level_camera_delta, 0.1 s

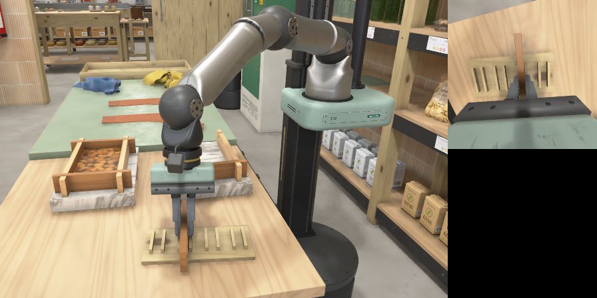R -70 407 589, 1 98 -20, -100 0 -8, 11. Camera 443, 0 39 92, 100 -1 0

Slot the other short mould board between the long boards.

R500492500500500500489
